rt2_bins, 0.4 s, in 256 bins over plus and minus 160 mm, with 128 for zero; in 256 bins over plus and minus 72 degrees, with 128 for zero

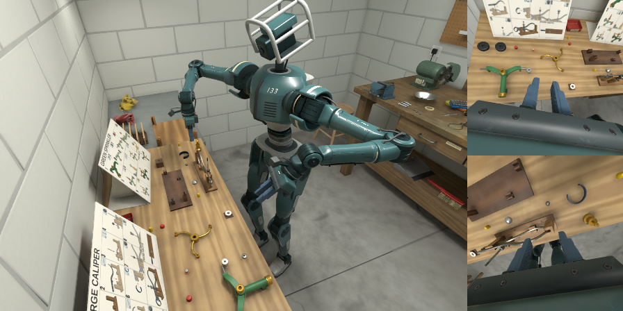R 348 -284 184, 5 8 -100, -40 -91 -9, 50. L 422 337 282, 60 -35 -72, -51 -86 0, 23. Base. Camera 850 793 896, -47 -66 -58, -80 60 -2

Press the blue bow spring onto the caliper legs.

0 121 83 87 111 123 53 138 128 128 128 128 128 128 203 128 128 128
